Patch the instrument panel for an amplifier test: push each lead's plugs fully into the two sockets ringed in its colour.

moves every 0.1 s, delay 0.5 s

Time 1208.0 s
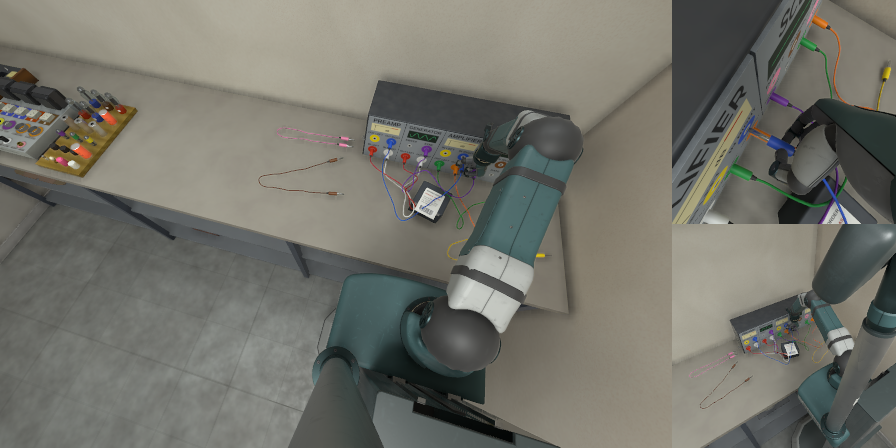C566 R621703396454578542575559471002t518535605i518558608m506545562e590587321

hold
R499500497
R497500492
R497500492
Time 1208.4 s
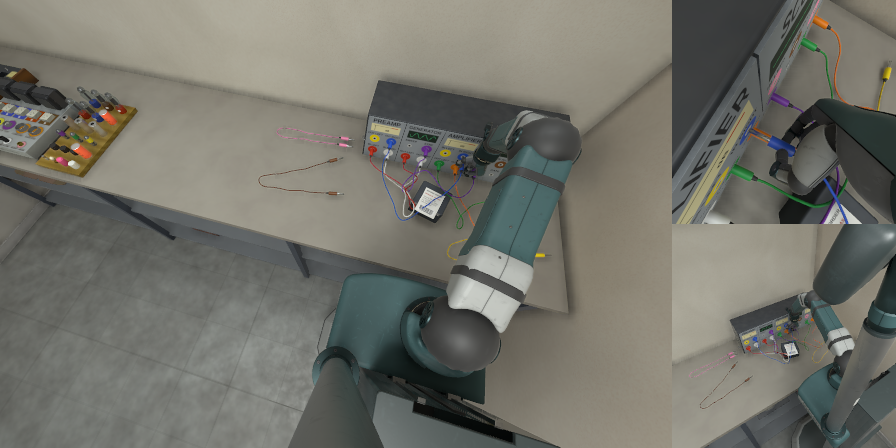C566 R621703396454578542575559471002t517535605i518558608m506545562e590587321

R499499496
hold
hold
hold
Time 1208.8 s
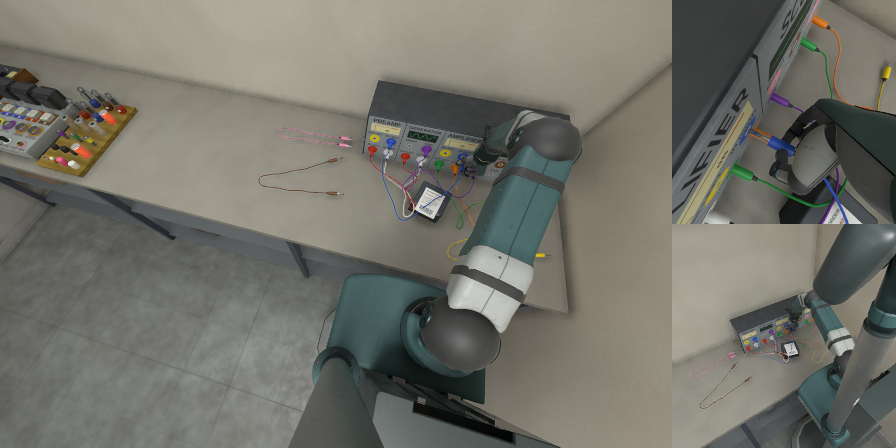C566 R621703396454578542575559471002t517535605i518558608m506545562e590586321

hold
R501500502499501501500
R501500504
R501500505499501501500
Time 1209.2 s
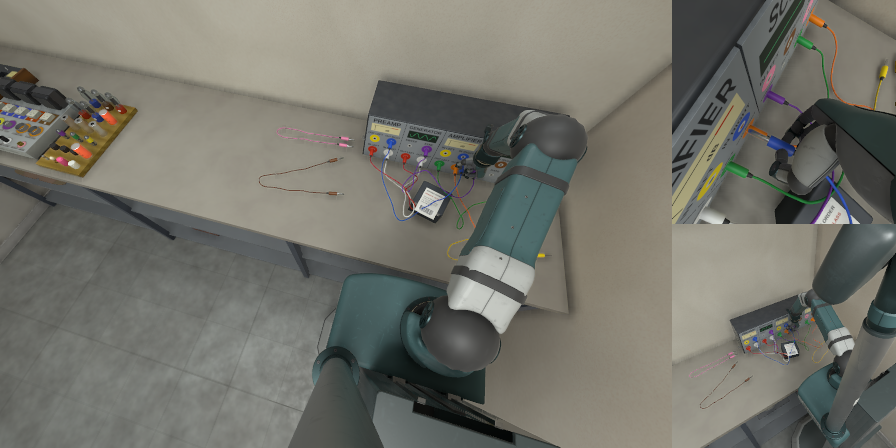C566 R620703394454578542575559471002t517535605i518558608m506545562e590585320

R501499505
R501499505
R501500505t503514493i504484490
hold
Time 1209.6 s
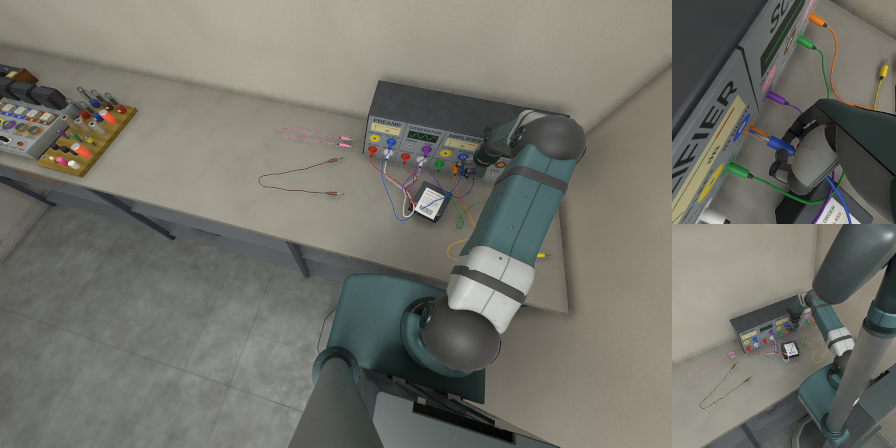C566 R621703394454578542575560470002t517535605i518558608m506545562e590585320

hold
R500500497
R498500492
R498500492
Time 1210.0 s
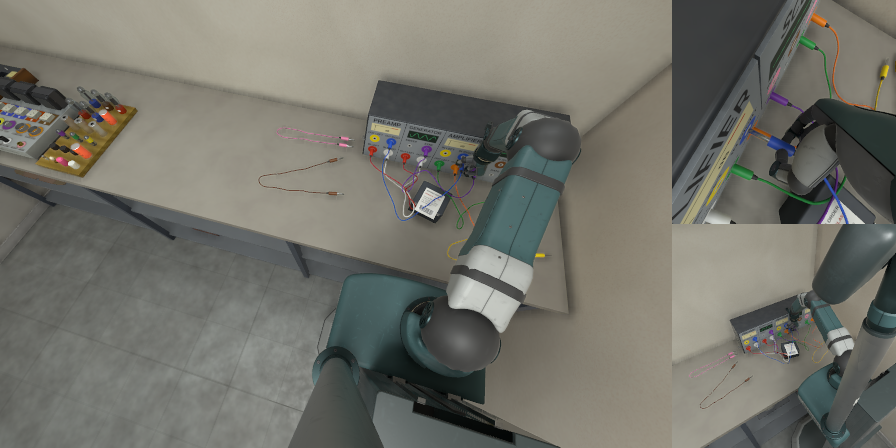C566 R621703396454579541574560469002t517535605i518558608m506545562e590587321

hold
hold
hold
hold
